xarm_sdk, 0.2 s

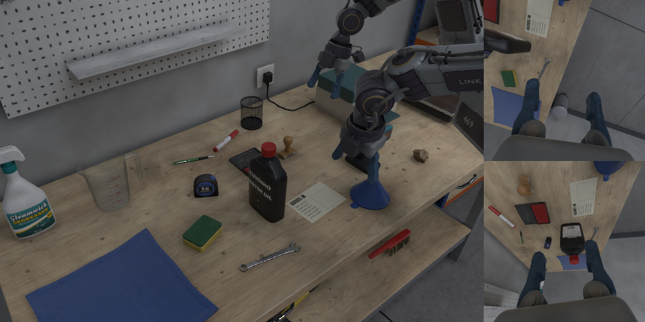R 339 -327 317, 30 14 -94, -61 79 -8, 60. L 372 8 325, -3 -15 -99, -56 82 -11, 72. Base. Camera 676 628 846, -10 -78 -62, -99 13 -1
right.set_servo_cartesian([339.4, -326.9, 316.6, -175.2, 18.7, -140.6])
right.set_gripper_position(708)
left.set_servo_cartesian([371.8, 8.5, 325.0, -173.9, -6.2, -146.1])
left.set_gripper_position(850)
base.move(0.0, 0.0, 0.0)

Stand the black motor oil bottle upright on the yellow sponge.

right.set_servo_cartesian([396.2, -282.2, 318.7, -177.7, 29.3, -145.6])
left.set_servo_cartesian([371.9, 8.5, 325.2, -173.8, -6.2, -146.1])
base.move(-0.1, -0.4, 0.0)
